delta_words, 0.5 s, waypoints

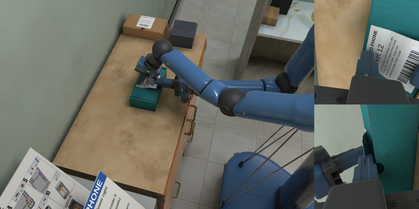R 11 967 846, -96 10 25, 10 99 -2, 0. L -70 964 852, -42 90 11, 87 43 -22, 0. Base. Camera 1040, 0 80 60, 100 -1 0

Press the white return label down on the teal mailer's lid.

R right 29 up 6 tipright 1 open 9 L down 5 tipaway 0 open 1 B500500500
